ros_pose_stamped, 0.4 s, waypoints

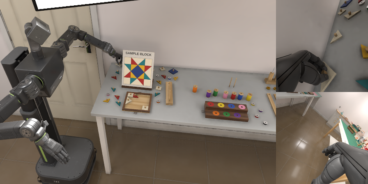R 356 -521 220, 0 0 -100, 98 -21 0, 81, tips 13 -10 103, 18 89 104, 3 90 105, -11 90 102, -24 88 86. L 401 580 36, 0 0 -100, -70 -71 0, 5, tips 13 -31 105, 20 -49 105, 5 -49 105, -8 -34 52, -18 -34 46. Base. Camera 845 -1132 1200, -12 75 -65, 99 15 -1
right_pose: {position: {x: 0.3562, y: -0.5211, z: 0.2201}, orientation: {x: -0.777, y: -0.630, z: 0.000, w: 0.001}}
right_gripper: {position: 0.0806}
right_thumb: {thumb_x: 0.0126, thumb_y: -0.0104, thumb_z: 0.1033}
right_index: {index_x: 0.0177, index_y: 0.0890, index_z: 0.1043}
right_middle: {middle_x: 0.0033, middle_y: 0.0896, middle_z: 0.1053}
right_ring: {ring_x: -0.0105, ring_y: 0.0899, ring_z: 0.1022}
right_little: {little_x: -0.0237, little_y: 0.0879, little_z: 0.0857}
left_pose: {position: {x: 0.4009, y: 0.5803, z: 0.0360}, orientation: {x: 0.925, y: -0.381, z: 0.001, w: 0.001}}
left_gripper: {position: 0.0054}
left_thumb: {thumb_x: 0.0126, thumb_y: -0.0313, thumb_z: 0.1046}
left_index: {index_x: 0.0197, index_y: -0.0493, index_z: 0.1054}
left_middle: {middle_x: 0.0054, middle_y: -0.0493, middle_z: 0.1050}
left_ring: {ring_x: -0.0082, ring_y: -0.0341, ring_z: 0.0517}
left_little: {little_x: -0.0180, little_y: -0.0337, little_z: 0.0463}
base: {forward: 0.0000, left: 0.0000, turn_left: 0.000}

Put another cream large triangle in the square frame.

right_thumb: {thumb_x: 0.0125, thumb_y: -0.0103, thumb_z: 0.1033}
left_pose: {position: {x: 0.3983, y: 0.5282, z: 0.0811}, orientation: {x: 0.906, y: -0.423, z: 0.002, w: 0.000}}
left_gripper: {position: 0.0003}
left_thumb: {thumb_x: 0.0128, thumb_y: -0.0369, thumb_z: 0.1029}
left_index: {index_x: 0.0191, index_y: -0.0464, index_z: 0.1045}
left_middle: {middle_x: 0.0051, middle_y: -0.0462, middle_z: 0.1045}
left_ring: {ring_x: -0.0082, ring_y: -0.0341, ring_z: 0.0516}
left_little: {little_x: -0.0178, little_y: -0.0337, little_z: 0.0461}
base: {forward: 0.0000, left: 0.0001, turn_left: 0.000}
